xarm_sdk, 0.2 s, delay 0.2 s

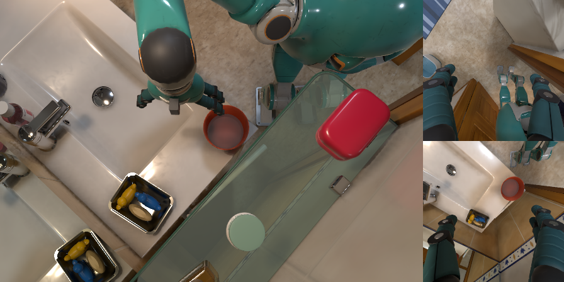R 307 -444 1213, 0 0 -100, 8 100 0, 126, tips 0 -75 146, 12 74 147, -12 74 147. L 473 242 1073, 0 0 -100, 0 -100 0, 126, tips 0 75 145, 12 -74 147, -12 -74 147. Camera 508 -400 1935, -17 1 -98, 5 100 0
right.set_servo_cartesian([306.7, -443.9, 1212.6, 180.0, -0.1, 175.4])
right.set_gripper_position(850)
right.move_thumb(0.0, -74.9, 145.6)
right.move_index(11.5, 73.6, 146.8)
right.move_middle(-11.5, 73.6, 146.7)
left.set_servo_cartesian([473.4, 241.9, 1073.5, 180.0, 0.0, 0.1])
left.set_gripper_position(850)
left.move_thumb(0.0, 75.1, 145.4)
left.move_index(11.5, -74.0, 146.6)
left.move_middle(-11.5, -74.0, 146.6)

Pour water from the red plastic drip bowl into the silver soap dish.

right.set_servo_cartesian([302.7, -426.4, 1191.6, 179.9, -6.0, 147.5])
left.set_servo_cartesian([473.5, 241.8, 1073.2, 180.0, 0.0, 0.0])
